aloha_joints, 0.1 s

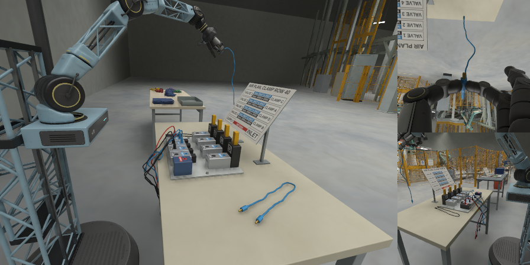R joints -40 35 -6 53 -26 55 -46, 886 471 1439, 72 0 -69, 0 100 0, 4, tips 0 -15 158, 30 95 176, 0 13 160, -30 95 176. Torso joints 552. Base. Camera 417 -839 1309, 24 92 -32, 97 -23 5
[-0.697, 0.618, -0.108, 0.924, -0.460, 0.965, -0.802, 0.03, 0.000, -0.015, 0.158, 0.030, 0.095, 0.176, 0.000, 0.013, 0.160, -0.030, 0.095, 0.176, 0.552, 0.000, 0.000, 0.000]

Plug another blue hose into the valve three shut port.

[-0.698, 0.617, -0.109, 0.926, -0.461, 0.964, -0.801, 0.00, 0.000, 0.005, 0.144, 0.030, 0.095, 0.176, 0.000, -0.018, 0.136, -0.030, 0.095, 0.176, 0.552, 0.000, 0.000, 0.000]
